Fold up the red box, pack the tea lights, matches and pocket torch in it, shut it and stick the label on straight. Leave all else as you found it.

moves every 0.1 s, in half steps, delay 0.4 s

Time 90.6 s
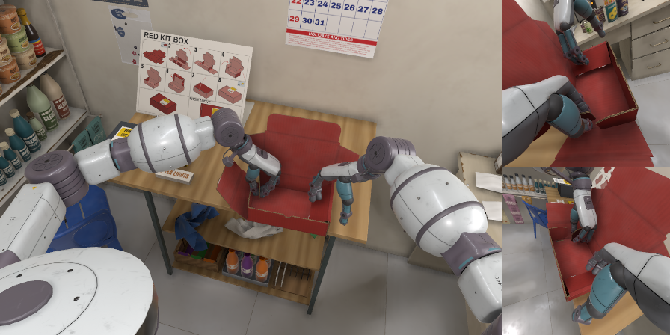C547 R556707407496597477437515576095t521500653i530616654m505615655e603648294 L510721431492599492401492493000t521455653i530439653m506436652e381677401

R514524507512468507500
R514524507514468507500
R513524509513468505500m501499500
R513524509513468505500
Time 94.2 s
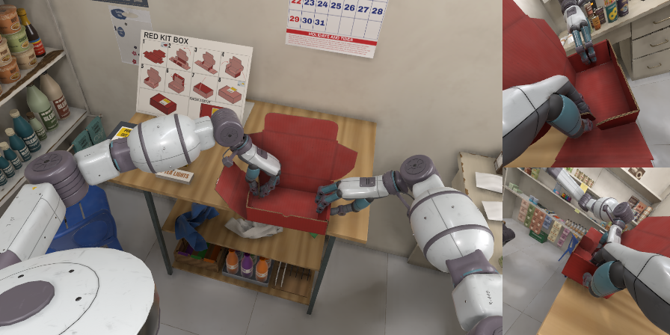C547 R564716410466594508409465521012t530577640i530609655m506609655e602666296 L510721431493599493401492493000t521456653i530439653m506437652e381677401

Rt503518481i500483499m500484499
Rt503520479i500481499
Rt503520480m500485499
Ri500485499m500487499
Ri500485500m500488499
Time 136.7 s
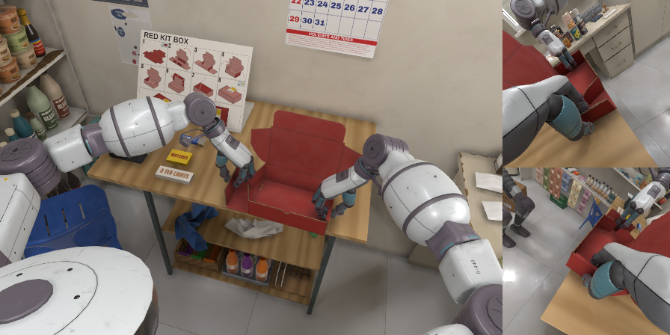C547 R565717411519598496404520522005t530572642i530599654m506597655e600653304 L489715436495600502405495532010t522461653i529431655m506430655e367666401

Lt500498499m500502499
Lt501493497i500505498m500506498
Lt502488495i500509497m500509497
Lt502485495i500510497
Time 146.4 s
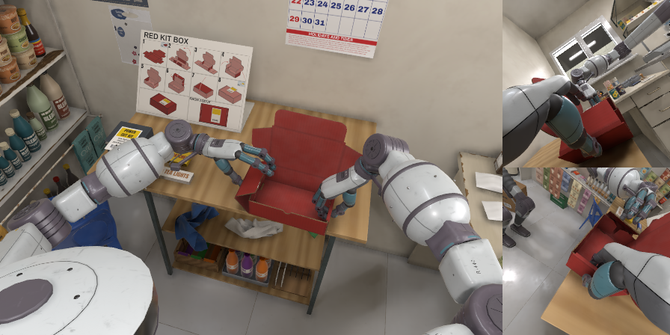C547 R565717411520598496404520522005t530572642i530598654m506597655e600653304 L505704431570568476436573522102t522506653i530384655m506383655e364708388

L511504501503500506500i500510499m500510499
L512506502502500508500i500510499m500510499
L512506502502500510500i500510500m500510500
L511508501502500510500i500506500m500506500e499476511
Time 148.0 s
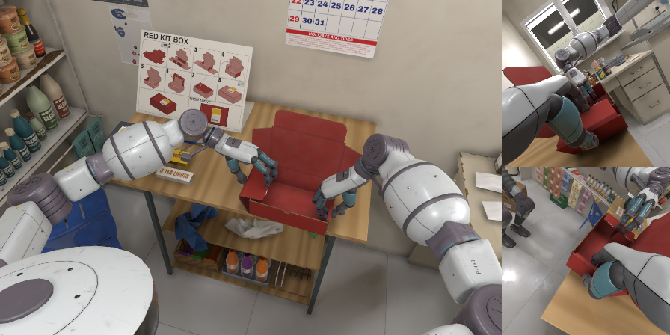C547 R565717411520598496404520522005t530572642i530598654m506596655e600653304 L509709430542590486415544529055t521488655i529415653m506411653e368688397

R507534499 L497534505511498535500t501471494i499527493m500523495
L494542506510500532500t501474495i499523494m500518496
L488548510506500528500t501480497i499518496m500516497
L485554510t501485498i500516496m500514497
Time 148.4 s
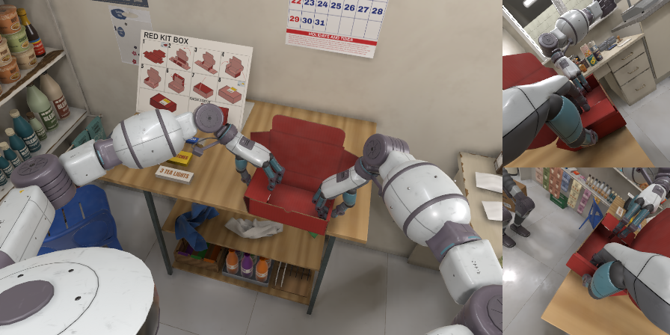C547 R565717411520598496404520522005t530572642i530599654m505597655e600653304 L511710429519598495407520532047t522482654i531416654m507412655e374676401

R506536501 L485558510501500519500t501489499i500514497m500513498
Lt500492499i500512498
L487558511t500494499i500512498m500513498
hold
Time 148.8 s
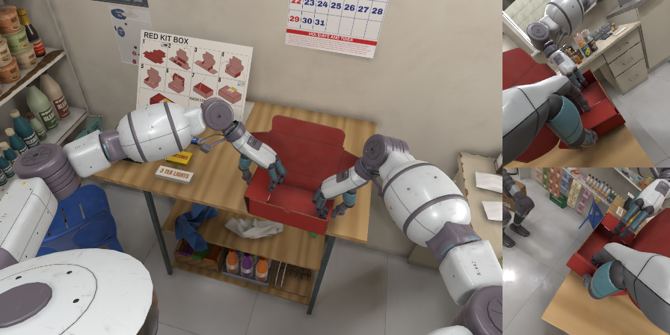C547 R565717411520598496405520522005t530572642i530599654m505597655e600653304 L511709429513599498406513533049t521482654i530415655m506411655e377671402

hold
L487558511501498516500t501488499i500515497m501514498
L485558512500498513500t501485498i500517496m501516497
L478554516495498502500
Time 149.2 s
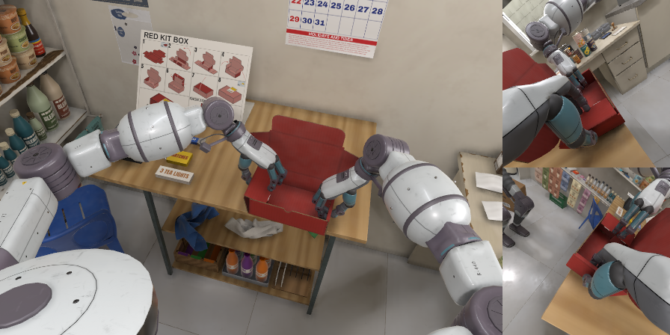C547 R565717411520598496405520522005t529572642i530599654m505597655e600653304 L510709429512599498406512533050t521483653i529415655m505410655e377671402

L470548518488498489500
L465542520483500480500t501488499e455556483
L465536520485500476500t501492500i500519496m501517496
L467526519486498475500t500499500i500517496m501517495
L470518518486498470500t500501500i500517496m500517495
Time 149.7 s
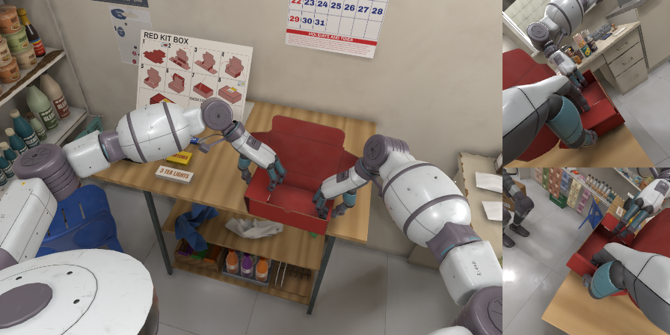C547 R565717411519598496404520522005t530572642i530599654m505597655e600653304 L509709429520598494408521532048t521478653i529412656m505408657e374676401

L472512519487500468500t500504500i500516497m500516496
L470508518488498467500t500505500i500514497e469564472
L467510519488498467500e471566469
L470514518488498467500t500501500i500512498e479568466
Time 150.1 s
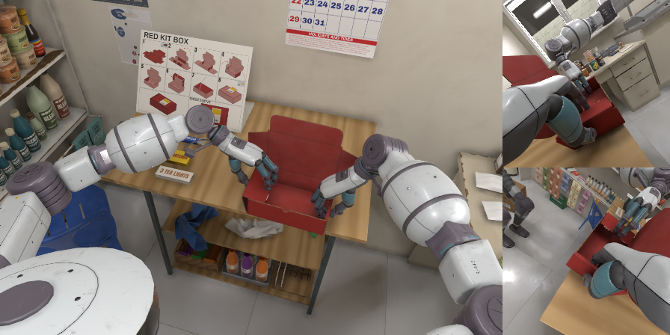C547 R564717411519598496404519522005t530573641i530600654m505598655e600653304 L506710430541590484415544529048t522476653i530410656m506405658e366689396

L483516516492498477500t500495500i500512498
L497514510496498491500t500490499i500512497m500513495
L509512505500498504500
L517510502502498513500t500490500
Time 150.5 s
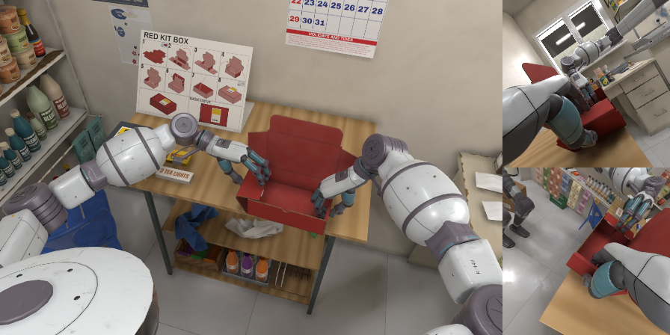C547 R564717411519598496404519522005t530573641i530600654m505598655e600653304 L502709431560577478428564525050t522483653i530415655m506410658e361703390

L522512501505498516500
L525514500507498517500t501485499i500510498m500511496
L522518501t501484499
Lt501486499i500505499m500507497
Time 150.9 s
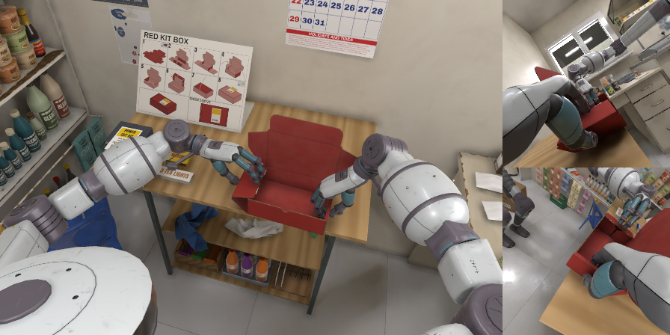C547 R564717411519598496404520522005t530573641i530600654m506598655e600653304 L501709432564573476431568524050t521487653i530419654m506414656e362704390

L512522502502498505500t501485499i500505499
Lt500489500i500503500m500506498
Lt500491499i500502500m500505498
hold
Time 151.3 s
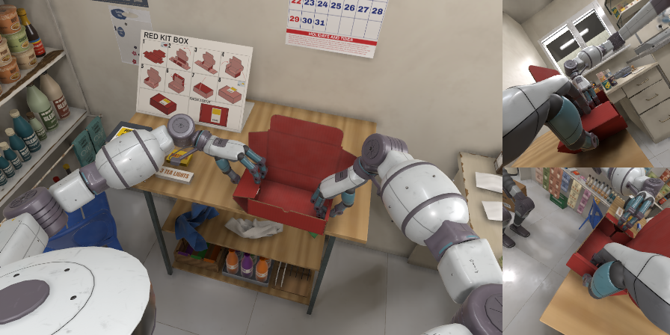C547 R565717411519598496404520522005t530573641i530599654m506597655e600653304 L503708431559577477427564525049t521489653i530422653m506417656e363701392

L504506505500500500500t501489500i500503500m500506498
hold
Lt501487500i500504500
Lt501486499i500505499m500507497
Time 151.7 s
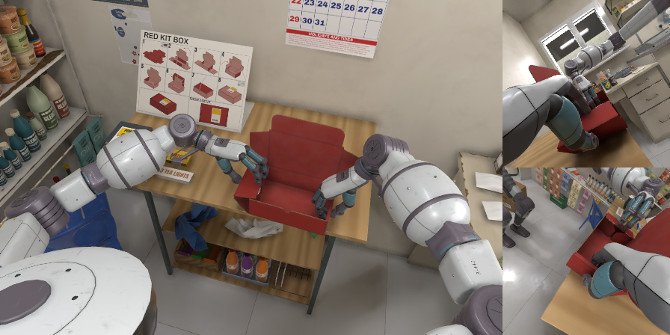C547 R565717411519598496404520522005t530573641i530599654m506597655e600653304 L504708431559577477427563525050t521490653i530422653m506416656e363700392

L503504504500500500500t501485499
Lt501484499i500506498
Lt501483499m501508497
Lt501482499i500507498
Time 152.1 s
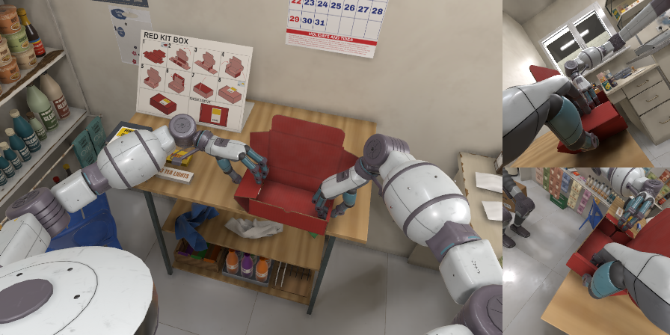C547 R565717411519598496404520522005t530573641i530599654m506597655e600653304 L504708431560577477427564525050t521490653i530422654m505416656e364701392

hold
Lt500491500i500503499m500504499
Lt500501500i499500500m499500500
R504534500 Li500499500m500499500
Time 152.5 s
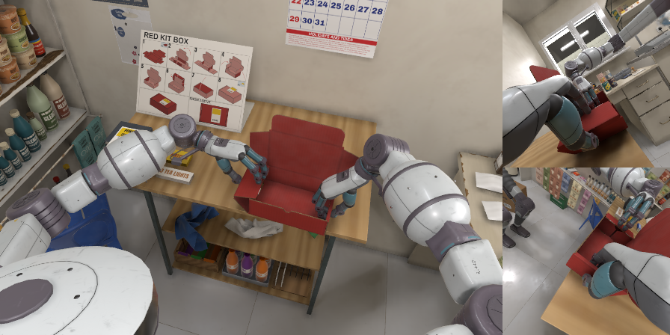C547 R565717411519598496404519521005t530573641i530599654m506597655e600653304 L504708431560576476428565525049t522489653i530422654m506416656e364701391

Lt500501500
Li500498500m500499500
Lt500501500i500498500m500498500
Lt500504500i500494500m500494499
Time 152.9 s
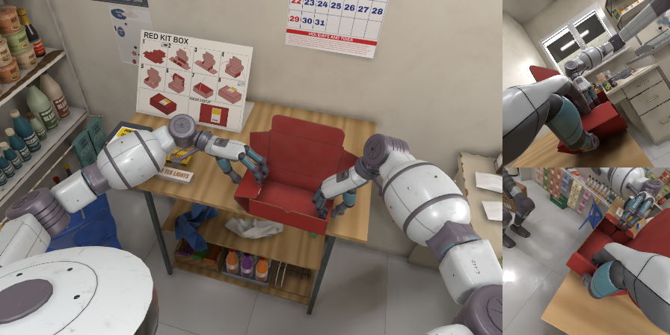C547 R565717411519598496404520522005t530573641i530599654m506597655e600653304 L504708431560577476428564525052t521491653i530422654m505415656e364701391

Lt500505499i500487500m500489498
Lt500505500i500481501m500485499
Lt500506500i500479500m500484499
Lt500508500i500483500m500486500
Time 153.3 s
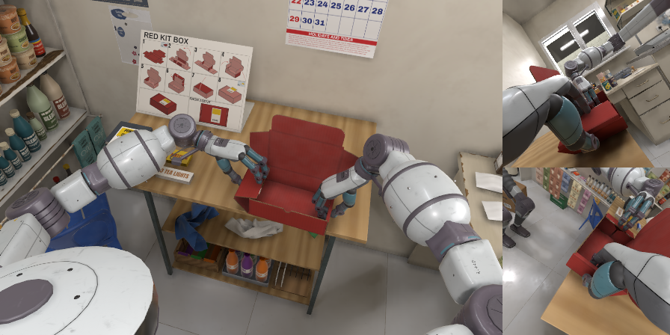C547 R565717411519598496404520522005t530573641i530599654m506597655e600653304 L504708431560577477428564525057t521493653i530419654m506412656e363701391

Lt500507500i500489500
Lt500503500
hold
hold
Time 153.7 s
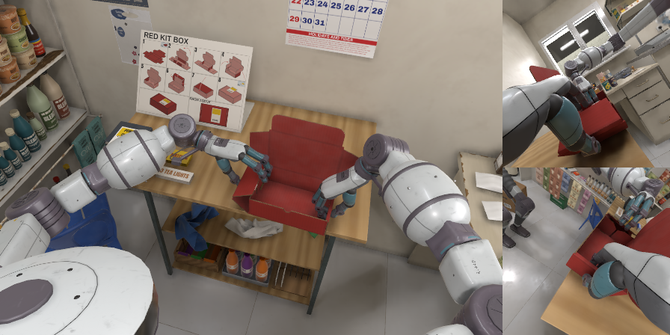C547 R565717411519598496404520522005t530573641i530599654m506597655e600653304 L504708431560577477427564525091t521503653i530393655m505391655e363701391

Lt500499501
hold
Lt500498500
hold
hold
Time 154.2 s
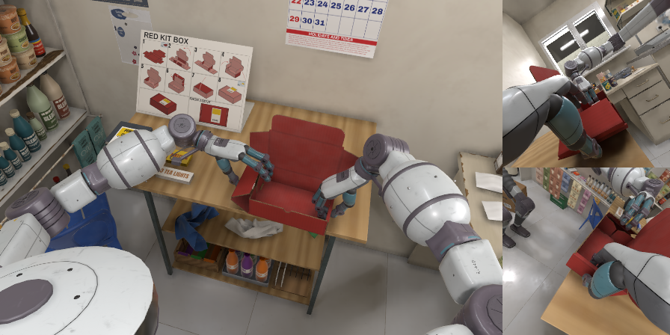C547 R565717411519598496404520522005t530573641i530599654m506597655e600653304 L504708431560577477427564525096t521506653i530390655m505389655e363701391

Lt500499500
hold
hold
hold
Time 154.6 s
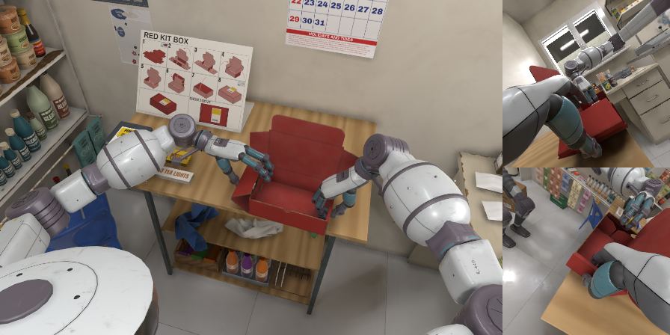C547 R565717411519598496404520522005t530573641i530599654m506597655e600653304 L504708431560577477427564525094t522504653i530390655m505389655e363701391

hold
hold
hold
hold
hold
hold
Lt501500500
Lt501500500
Lt500501500
hold
hold
Lt500499500
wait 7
Lt499500501
hold
Lt499499500
hold
hold
Lt500499500
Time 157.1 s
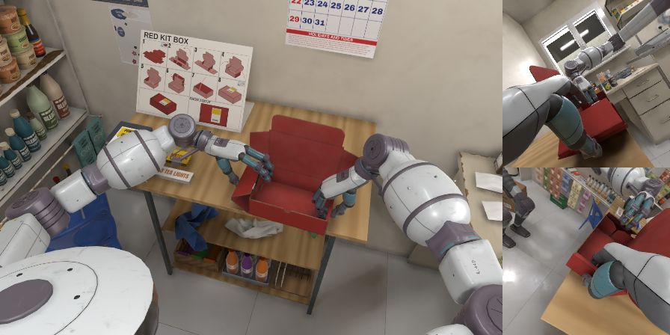C547 R565717411519598496404520522005t530573641i530599654m506597655e600653304 L504708431560577477427564525095t521505654i530390655m505389655e363701391

hold
hold
hold
hold
hold
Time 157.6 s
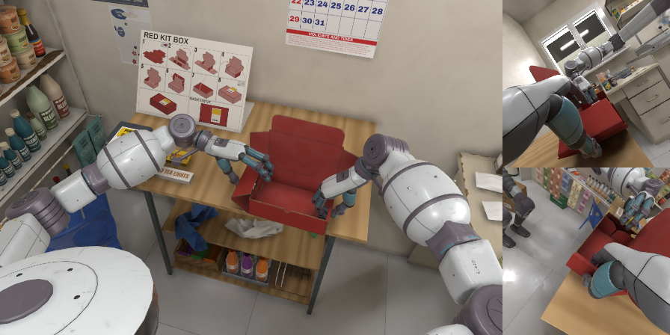C547 R565717411519598496404520522005t530573641i530599654m506597655e600653304 L504708431560577477427564525094t522504653i530390655m505389655e363701391

Lt501499500
hold
Lt501500500
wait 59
L504506505t500499500
L504512505502496501500t500496500i500503500m500504500
L503516504504494500500t500493500i500506500m500507500
L497514505504496497500t500501500i500509500m500510500
L494508506499498493500t500503500i500510500m500511500
L495506509498500492500i500511500m500511500
L496506507498500492500i500511500m500511500
L497506505497500494500i500505500m500506500
